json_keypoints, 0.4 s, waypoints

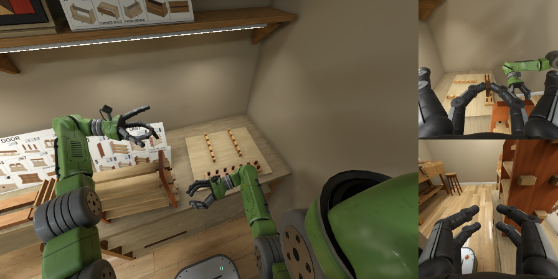R 381 -38 985, 0 97 -26, 100 0 0, 30, tips 18 -23 146, 18 23 146, -18 23 146, -18 -23 146. L 587 55 1239, -14 -98 -17, -99 14 0, 126, tips 18 102 129, 18 -101 130, -18 -10 146, -18 10 146. Base. Head -18 48. Camera 110 -25 1651, 64 -21 -74, -31 -95 0
{"right": {"points": [381.6, -153.9, 1015.9, 356.5, -38.0, 985.0, 406.4, -37.9, 984.9], "thumb": [18.4, -23.2, 146.1], "index": [18.4, 22.7, 146.4], "middle": [-18.4, 22.6, 146.0], "ring": [-18.4, -23.0, 146.3]}, "left": {"points": [603.8, 172.5, 1259.4, 514.8, 65.7, 1239.4, 659.4, 45.1, 1239.1], "thumb": [18.4, 101.7, 129.4], "index": [18.4, -100.6, 130.1], "middle": [-18.4, -10.1, 145.7], "ring": [-18.4, 9.9, 145.8]}, "base": [0.0, 0.0, 0.000], "head": [-0.315, 0.836]}

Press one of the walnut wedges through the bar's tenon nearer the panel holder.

{"right": {"points": [381.1, -153.2, 1016.1, 356.2, -37.3, 985.3, 405.8, -37.2, 985.1], "thumb": [18.3, -23.7, 146.0], "index": [18.4, 22.4, 146.3], "middle": [-18.4, 22.3, 145.9], "ring": [-18.4, -23.9, 146.0]}, "left": {"points": [603.2, 173.4, 1259.6, 514.2, 66.6, 1239.7, 658.9, 46.0, 1239.5], "index": [18.4, -101.0, 129.7], "middle": [-18.4, 3.3, 139.9], "ring": [-18.4, -4.4, 139.2]}, "base": [-12.1, 113.9, 0.024]}
